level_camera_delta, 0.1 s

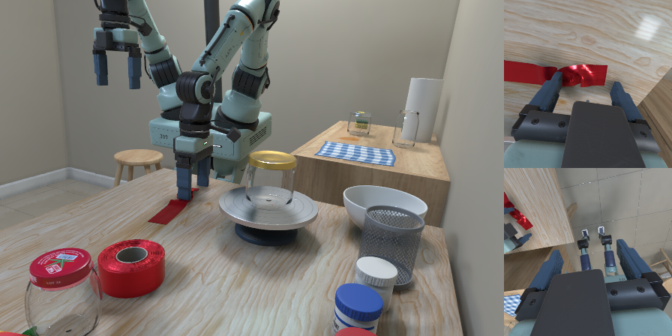R -327 70 882, 0 100 0, -91 0 41, 94. L -115 284 752, 0 100 0, 29 0 96, 85. Camera 1050, 2 29 96, 100 -6 0

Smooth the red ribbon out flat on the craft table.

L498497498500498500500
